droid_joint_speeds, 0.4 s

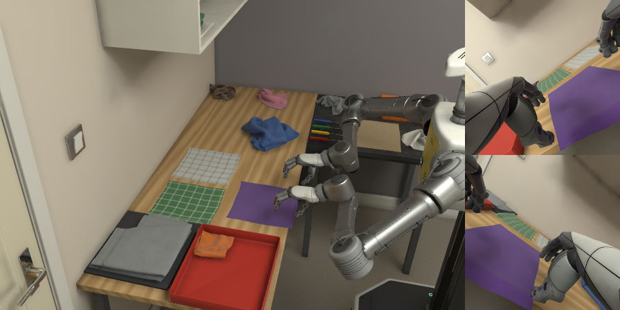R joints 57 49 -90 127 -5 -87 105, 589 -109 80, 40 1 -92, 92 0 40, 63, tips 12 11 134, 25 91 136, 7 91 136, -11 92 132. L joints 48 45 -80 127 -8 -89 95, 586 99 80, 40 0 -92, -92 -1 -40, 63, tips 12 -11 134, 25 -90 135, 7 -91 135, -11 -92 132. Torso joints 678. Base. Camera 438 1518 1195, 21 -82 -53, -97 -25 0

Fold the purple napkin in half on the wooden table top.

[-0.04, -0.01, -0.02, 0.02, -0.11, -0.05, 0.01, 0.39, 0.000, 0.000, 0.000, 0.000, 0.000, 0.000, 0.000, 0.000, 0.000, 0.000, 0.000, 0.000, -0.03, -0.01, -0.03, 0.01, -0.10, -0.04, 0.01, 0.38, 0.000, 0.000, 0.000, 0.000, 0.000, 0.000, 0.000, 0.000, 0.000, 0.000, 0.000, 0.000, 0.000, 0.000, 0.000, 0.000]
